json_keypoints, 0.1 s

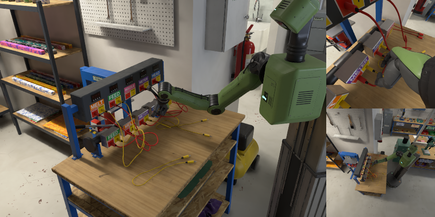R 536 -432 106, 48 2 -88, -51 -80 -30, 10, tips 18 29 107, 18 65 108, 6 43 74, -10 40 66. Base. Camera 644 872 855, -11 -88 -47, -99 14 -3
{"arm": {"points": [477.8, -434.5, 211.6, 543.1, -419.9, 110.9, 528.0, -443.6, 101.9], "thumb": [17.9, 29.5, 106.7], "index": [17.7, 64.8, 107.5], "middle": [5.8, 43.1, 74.1], "ring": [-10.0, 40.0, 65.5]}, "base": [0.0, 0.0, 0.000]}

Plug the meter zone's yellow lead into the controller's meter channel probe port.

{"arm": {"points": [475.0, -429.9, 216.2, 543.3, -412.5, 117.9, 531.0, -438.3, 109.3], "thumb": [17.4, 28.7, 106.4], "index": [17.7, 64.7, 107.4], "middle": [5.7, 43.3, 74.5], "ring": [-10.0, 39.1, 65.0]}}
